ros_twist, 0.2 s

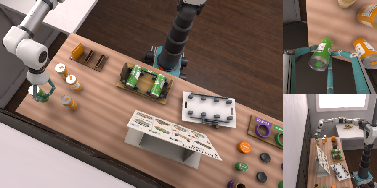R 653 -637 101, 30 -18 -94, 51 86 0, 32, tips 0 -52 199, 6 4 197, -6 5 196. Base. Camera 871 -183 991, -35 1 -94, -18 98 7

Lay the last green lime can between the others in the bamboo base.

twist: {linear: {x: -0.033, y: 0.058, z: 0.148}, angular: {x: -0.20, y: 0.10, z: 0.62}}
gripper: {position: 0.017}
thumb: {thumb_x: 0.000, thumb_y: 0.000, thumb_z: 0.000}
index: {index_x: 0.000, index_y: 0.000, index_z: 0.000}
middle: {middle_x: 0.000, middle_y: 0.000, middle_z: 0.000}
cmd_vel: {linear: {x: 0.000, y: 0.000}, angular: {z: 0.00}}
